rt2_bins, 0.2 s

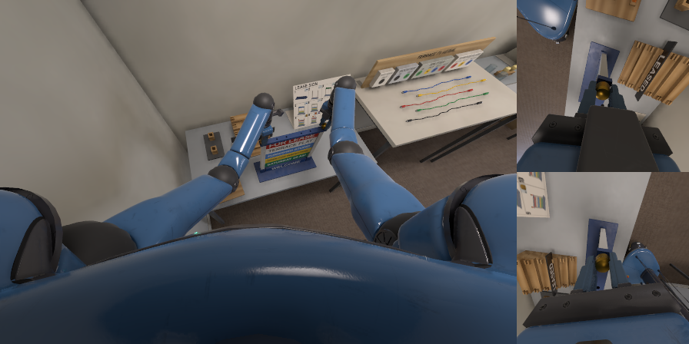R 670 -356 353, 0 0 -100, -82 -57 0, 26. L 587 -38 353, -1 0 -100, 93 37 -1, 26. Base. Camera 92 -2 1039, 43 -1 -90, -3 -100 0

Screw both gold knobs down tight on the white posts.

0 128 128 128 128 128 37 255 128 128 128 128 127 37 255 128 128 128
